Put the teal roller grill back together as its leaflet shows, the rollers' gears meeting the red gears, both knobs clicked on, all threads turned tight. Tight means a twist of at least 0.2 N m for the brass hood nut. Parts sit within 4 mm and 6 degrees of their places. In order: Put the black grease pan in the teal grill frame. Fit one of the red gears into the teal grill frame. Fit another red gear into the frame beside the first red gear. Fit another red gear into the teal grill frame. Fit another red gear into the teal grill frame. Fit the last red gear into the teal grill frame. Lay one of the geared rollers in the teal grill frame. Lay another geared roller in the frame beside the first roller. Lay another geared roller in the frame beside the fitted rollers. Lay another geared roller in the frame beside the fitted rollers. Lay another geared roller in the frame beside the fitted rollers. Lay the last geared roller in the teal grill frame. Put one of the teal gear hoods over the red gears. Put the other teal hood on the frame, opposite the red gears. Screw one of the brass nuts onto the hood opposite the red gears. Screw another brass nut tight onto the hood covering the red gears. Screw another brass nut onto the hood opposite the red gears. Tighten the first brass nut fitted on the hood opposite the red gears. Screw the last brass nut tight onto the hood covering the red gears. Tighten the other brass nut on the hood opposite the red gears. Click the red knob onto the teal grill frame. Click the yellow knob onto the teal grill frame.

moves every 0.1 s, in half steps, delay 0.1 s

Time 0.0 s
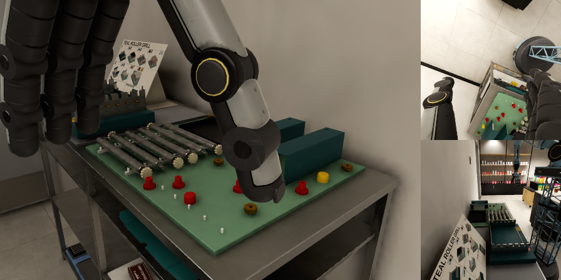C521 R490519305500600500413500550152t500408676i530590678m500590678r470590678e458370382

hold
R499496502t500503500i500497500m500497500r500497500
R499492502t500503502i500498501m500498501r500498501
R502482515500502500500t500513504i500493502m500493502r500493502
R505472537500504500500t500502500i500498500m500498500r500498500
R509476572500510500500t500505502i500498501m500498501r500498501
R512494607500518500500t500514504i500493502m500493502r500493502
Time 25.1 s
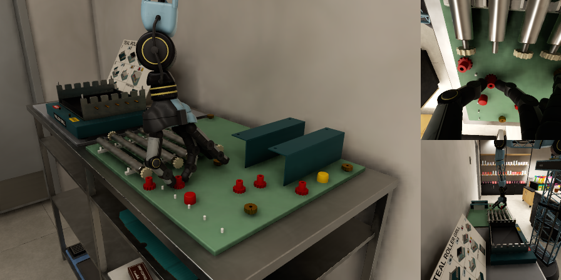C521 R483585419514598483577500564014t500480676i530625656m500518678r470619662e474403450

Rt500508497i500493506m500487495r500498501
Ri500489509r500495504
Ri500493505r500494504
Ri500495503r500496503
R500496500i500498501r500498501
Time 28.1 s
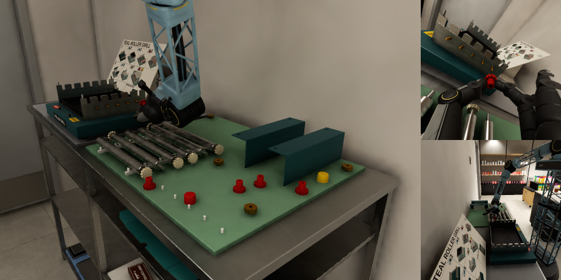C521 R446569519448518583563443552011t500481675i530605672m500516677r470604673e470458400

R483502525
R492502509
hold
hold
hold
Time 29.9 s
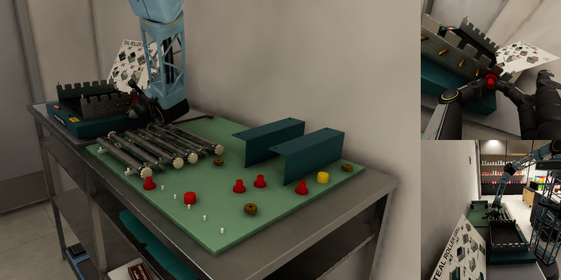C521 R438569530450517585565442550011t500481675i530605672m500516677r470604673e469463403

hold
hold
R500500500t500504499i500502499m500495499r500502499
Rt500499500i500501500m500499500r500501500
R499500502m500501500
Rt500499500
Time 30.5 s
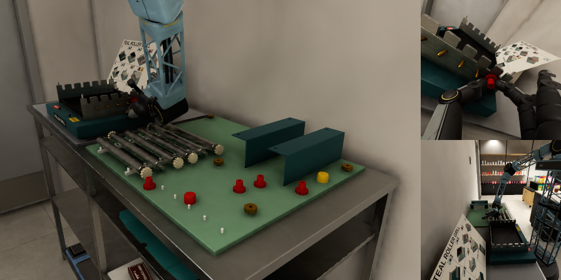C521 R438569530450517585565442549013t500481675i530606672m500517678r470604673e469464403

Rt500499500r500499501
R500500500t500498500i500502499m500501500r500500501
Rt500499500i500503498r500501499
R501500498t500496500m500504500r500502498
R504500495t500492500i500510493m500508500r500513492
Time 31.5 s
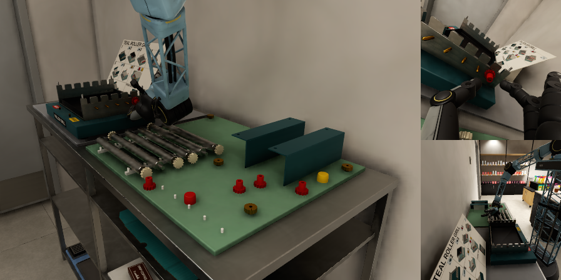C521 R444568523451519585564442550040t500467676i530619662m500531677r470614666e470458397

R569484398488502474500i500505496r500505496
R574490389484502464500i500505496r500505496
R575494388479500457500r500505496
R575496385476498452500r500505496
R574496386473496449500r500505496
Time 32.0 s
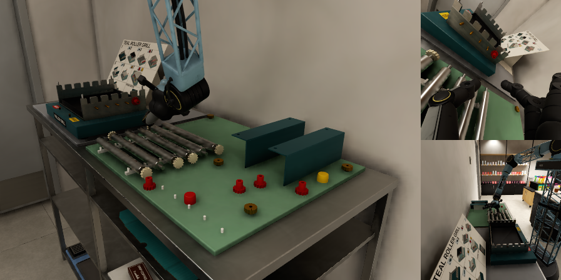C521 R463565496461543582546432557042t500466676i530624657m500532678r470620662e471434380

R572498388470494447500r500504496
R572496388467492447500
R574496389464490447500
R574496389461488447500
R572498391460484449500
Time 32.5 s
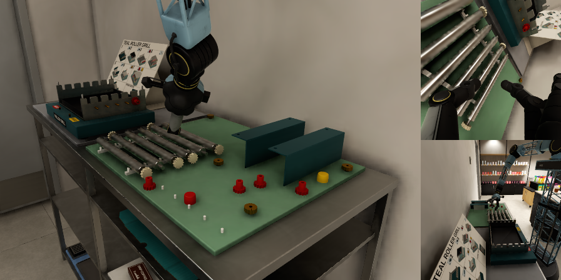C521 R482565466485576563510438577042t500466676i530625657m500532678r470624657e469409371

R572498391459484453500
R574500392458484457500
R574500392458484460500
R573500393458484466500
R571502392460484470500
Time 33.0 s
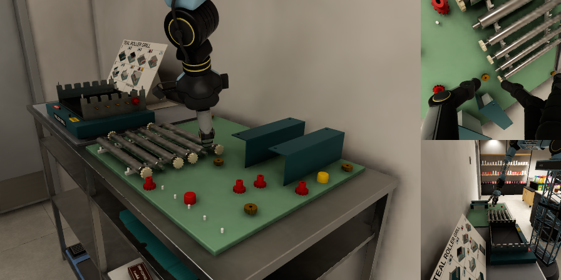C521 R502566436512594533479470593042t500466676i530625657m500532678r470624657e470391380

R568510402466488475500e514482560
R558520416472490481500e513502543
R539532441479494487500e513520533
R522538466487496494500e515532529
R506534490493500496500e511532518
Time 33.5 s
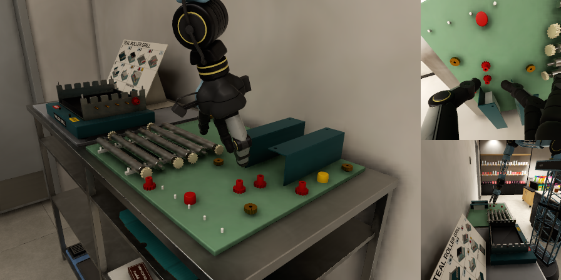C521 R516570414526596512467498594042t500466676i530625657m500532678r470624657e473393389

R503518500
hold
hold
hold
hold
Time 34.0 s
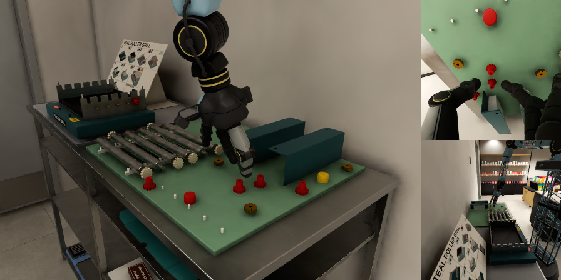C521 R517573414528596510467500594042t500466676i530625657m500532678r470624657e473395390

hold
R498500499
hold
hold
hold
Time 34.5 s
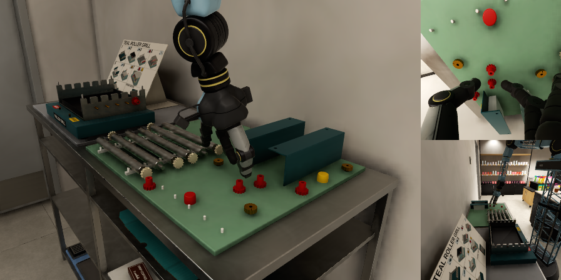C521 R517573414528596510467500594042t500466676i530625657m500532678r470624657e473395390

hold
hold
hold
hold
R500502500t500501500
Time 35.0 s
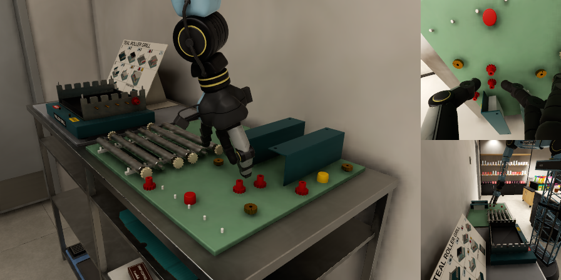C521 R517573414528596510467500594042t500466676i530625657m500532678r470624657e473395390

R500508500t500505500m500496500
R502524501t500508500m500492500
R502538501t500511500m500489500
R499546502t500511500m500489500
R499544502t500501500m500499500
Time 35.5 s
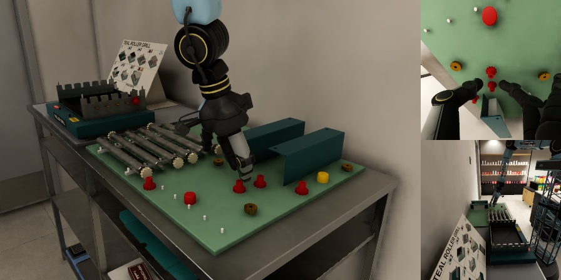C521 R517579414527596510467500594026t500474676i530625657m500524678r470624657e474402390

R500530500t500504499i500497503m500495499r500498502
R500516500500500500500t500501500i500499500m500499500r500501500
R500504500t500504501m500496501
Rt500503501i500501499m500497501
Rt500502499i500503497m500497499r500499501
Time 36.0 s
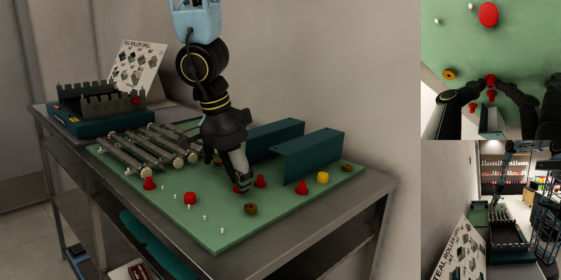C521 R517585414527596510467500594016t500479676i530620661m500519678r470625657e475406390

Rt500506498i500501499m500491497r500497502
Rt500502499i500504497m500498499r500501499
Rt500504499i500503497m500494499r500500499
Rt500507498i500499500m500490497r500494505
R500496500t500508497i500492506m500487495
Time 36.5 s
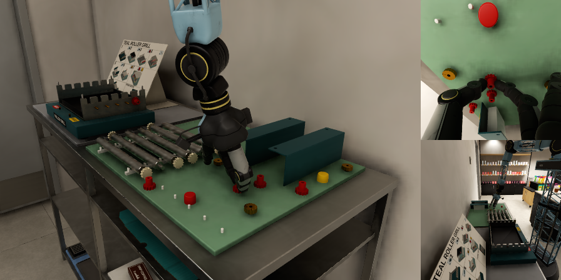C521 R517585414527596510467500594012t500481675i530622659m500516678r470623658e475406390

R499490502m500489496r500492506
R495468506503500503500t500506498i500492506m500491496r500492506
R488446514507502504500i500492505m500492497r500492505
R472432534516508512500t500505498i500492505r500492505
R451438561528512519500t500505499i500492505r500492505
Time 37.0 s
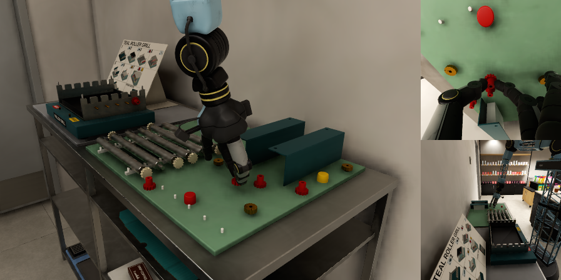C521 R515577416526596513468496595010t500482675i530610668m500516677r470610668e473397387

R435456586537516527500i500492505m500493498r500492505
R423476597543518536500i500492505r500492505
R419490604550520544500t500505499i500491504m500494498r500492504e480550423
R420494603550522549500t500503499i500496502m500495498r500496502
R423496603550522555500t500502499i500502499m500496498r500502499
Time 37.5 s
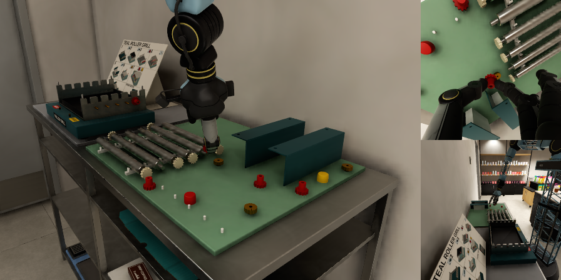C521 R497569439502590543490458590011t500482676i530598675m500516678r470599675e468401371

R424498601549520556500t500501499i500508496m500497499r500508496
R423498603546516559500i500511494m500498499r500511494
R420498603542514561500i500511494r500510493
R419500607538510563500t500503499i500507496m500495499r500506496e509604529
R416500610535506563500t500505499i500499500m500493498r500500499e512610547
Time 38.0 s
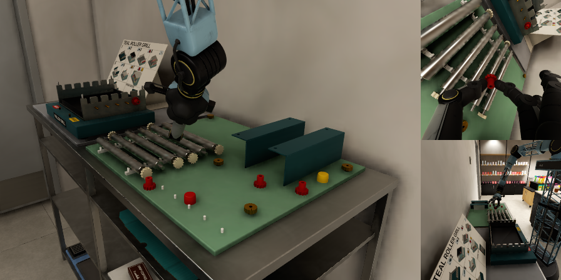C521 R476567466472561574533433567012t500481676i530610668m500517678r470609669e468424370

R415500612529504558500t500506498m500491497r500494504
R415502612524502551500t500505498i500494504m500493497r500492505
R414502613519500538500t500504499i500493504m500495498
R414504613513500525500t500502500i500496502m500496499r500498501
R416508607508500512500i500501499m500497499r500503498
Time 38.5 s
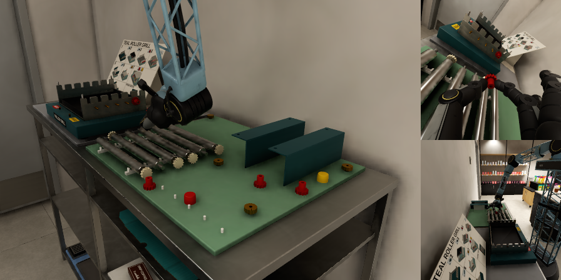C521 R452566498454526585563442552011t500482676i530603672m500516678r470603672e470448383

R423510597i500506496r500506496
R437512578500500500500t500502499i500508495m500498499r500508495e499534537
R454510558i500508495r500508495e500522530
R472506534t500501499i500508495r500508495e500514518
R487502515i500507495m500498500r500507496
